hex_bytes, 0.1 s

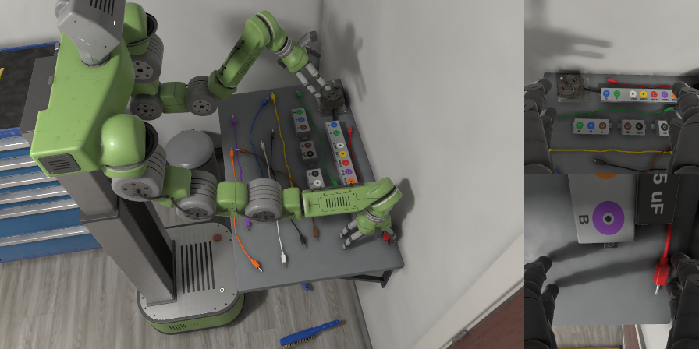R 252 1229 593, -1 100 0, 99 1 13, 126, tips 18 -74 147, 18 74 147, -18 75 147, -18 -74 147. L 117 943 1008, 64 77 9, 14 0 -99, 126, tips 18 74 147, 18 -74 147, -18 -74 147, -18 74 147. Base. Camera 1246, -5 82 56, 100 6 0

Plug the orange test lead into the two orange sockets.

7EA7C1802800800800000800800800800800800800800800800800800800800800800800800000800800800800800800800800800800800800800800800
